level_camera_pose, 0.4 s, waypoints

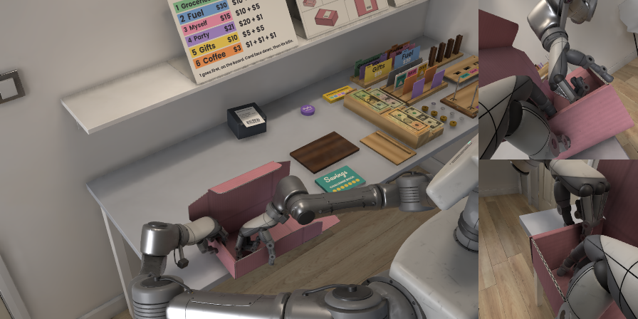R 9 1174 976, 1 91 -42, -96 12 24, 49, tips 11 3 133, 17 89 136, 7 47 80, -11 44 71. L -91 1149 1009, 30 92 24, -73 38 -57, 5, tips 16 -36 134, 19 -65 135, 7 -49 68, -11 -47 60. Base. Camera 1198, -2 63 77, 100 3 0
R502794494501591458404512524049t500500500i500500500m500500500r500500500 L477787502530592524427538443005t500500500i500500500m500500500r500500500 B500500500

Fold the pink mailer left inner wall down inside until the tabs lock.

R501794493502590457404514523038t501508501i499513499 L478787502536589527429545446000t505467486i503528487
